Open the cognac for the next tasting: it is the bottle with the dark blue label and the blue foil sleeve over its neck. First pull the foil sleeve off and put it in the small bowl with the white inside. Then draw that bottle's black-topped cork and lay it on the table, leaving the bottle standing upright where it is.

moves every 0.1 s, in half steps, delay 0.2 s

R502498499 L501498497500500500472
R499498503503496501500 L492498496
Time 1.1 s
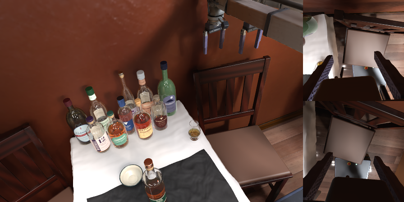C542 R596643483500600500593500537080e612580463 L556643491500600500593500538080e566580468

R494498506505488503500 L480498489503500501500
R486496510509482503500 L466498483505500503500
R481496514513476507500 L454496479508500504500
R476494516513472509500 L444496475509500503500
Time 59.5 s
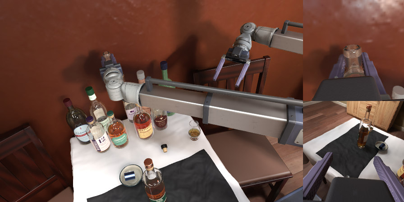C542 R553639421447545428419500559080e604610449 L435612454472502596596500528030e476610384

hold
L506492498
hold
hold
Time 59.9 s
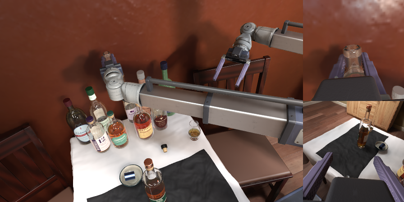C542 R553639421447545428419500559080e604610449 L435612454472502596596500528030e476610384

R504498499 L504494499
R504504499e498510501 L504500499e500510500
R504514499e498520501 L504510499e500520500
R504524499e498530501 L504520499e500530500
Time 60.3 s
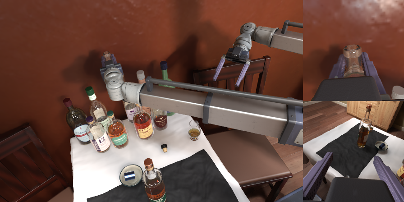C542 R553639421447545428419500559080e604611449 L435613454472502596596500528030e476611384

R504532499e498536501 L504528499e499536498
R504540499e498540501 L503536497e499540498
R504546499e497544499 L503544497e499544498
R504552499e495544497 L504550499e500544500
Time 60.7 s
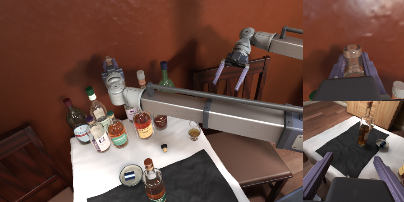C542 R553647421447545428419500559080e604618449 L435620454472502596596500528030e476618384

R504552499e495544497 L504546499e500544500
R504548499e497544499 L504542499e500544500
R504544499e498544501 L504540499e500544500
R504544499e498544501 L504540499e500544500
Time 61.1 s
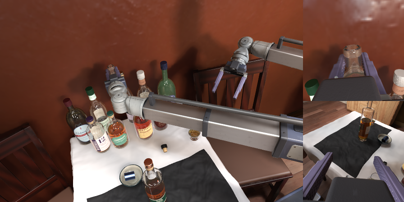C542 R553657421448546428419500559080e604628449 L435631454472504596596500528030e476628384

R504548499e497544499 L504542499e500544500
R504548499e497544499 L504544499e500544500
R502546499e497544499 L503542497e500544500
R502546499e498544501 L503542497e499544498
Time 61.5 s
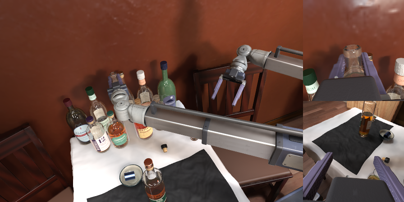C542 R553668421448546428419500559080e604638449 L435641454472504596596500528030e476638384

R504546499e498544501 L504542499e500544500
R503546497e497544499 L504542499e500544500
R504544499e498544501 L504540499e500544500
R504544499e498544501 L504540499e500544500
